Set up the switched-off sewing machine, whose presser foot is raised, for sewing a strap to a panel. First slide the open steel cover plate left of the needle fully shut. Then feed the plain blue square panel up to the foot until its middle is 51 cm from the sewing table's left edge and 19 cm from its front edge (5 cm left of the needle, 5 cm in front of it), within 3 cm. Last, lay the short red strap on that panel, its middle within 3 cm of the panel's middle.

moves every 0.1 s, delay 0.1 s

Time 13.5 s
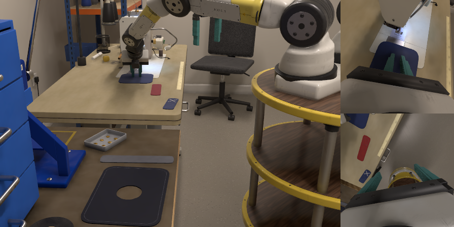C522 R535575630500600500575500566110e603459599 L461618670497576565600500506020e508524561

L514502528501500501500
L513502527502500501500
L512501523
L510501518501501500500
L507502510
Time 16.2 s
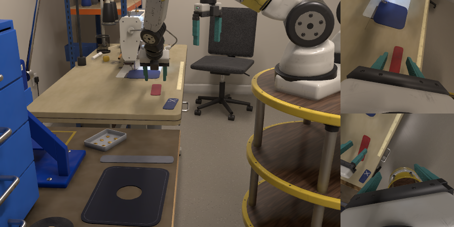C522 R535575630500600500575500566110e603459599 L484610623500580561600501499062e504493523

hold
hold
L502499500
L502500500
L501507502
L500514504
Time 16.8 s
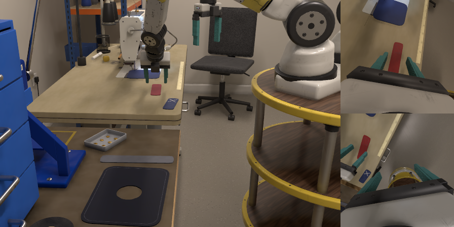C522 R535575630500600500575500566110e603459599 L485612621500580560600500499062e503493521

L500516505500501500500
L500515504
L501508502
L501502501
hold
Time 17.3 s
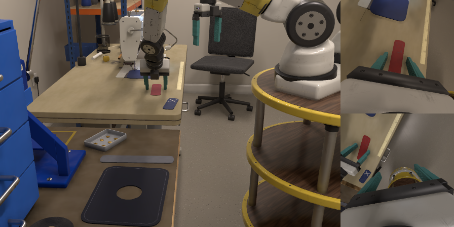C522 R535575630500600500575500566110e603459599 L484619623501580560600500498062e501500524

hold
L501499501500500500460
L501499501500500500460
L501499500500500500460
hold
L502499500500500500460
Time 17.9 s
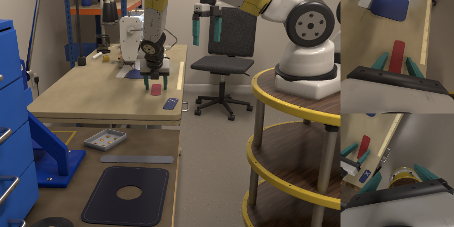C522 R535575630500600500575500566110e603459599 L484619623501580560600500498052e501500524

hold
hold
hold
hold
L501500500500500500497
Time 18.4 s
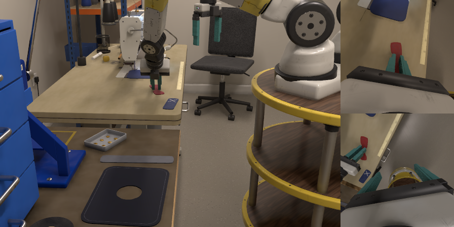C522 R535575630500600500575500566110e603459599 L484619623501580560600500498013e501500524

L501494501
L500485502
L501487502
L502495500
hold
